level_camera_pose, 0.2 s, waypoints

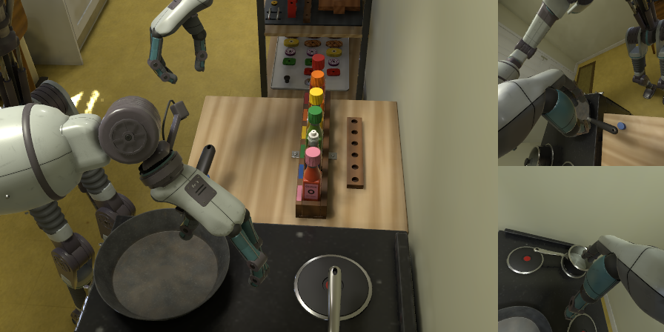R -85 762 571, 0 100 0, 83 0 -55, 119, tips 21 -14 152, 30 130 154, 6 130 155. L -178 741 1033, 11 97 -21, 89 0 46, 45, tips 21 -25 153, 34 -91 155, 9 -91 154. Base. Camera 1084, -4 71 70, 100 5 0
R479691393500600500583500445119t500500500i500500500m500500500 L456685508511597479589500546045t500500500i500500500m500500500 B500500500

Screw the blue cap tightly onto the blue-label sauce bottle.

R479690393500600500583500445119 L456702508514596477584501554045m500499500
